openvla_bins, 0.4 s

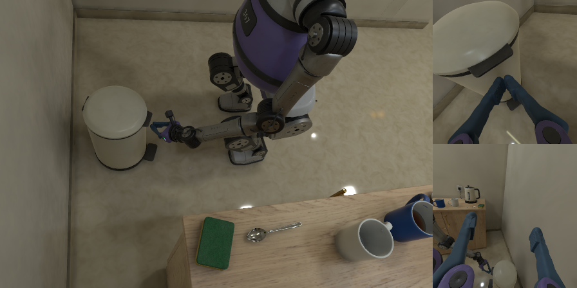R -156 -709 736, -11 91 -40, -99 -11 2, 100. L -260 -74 1318, -78 -23 59, 56 -68 47, 0. Camera 1492, 20 -44 -87

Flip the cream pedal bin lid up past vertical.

128 128 128 128 128 128 255 118 119 115 128 128 128 0
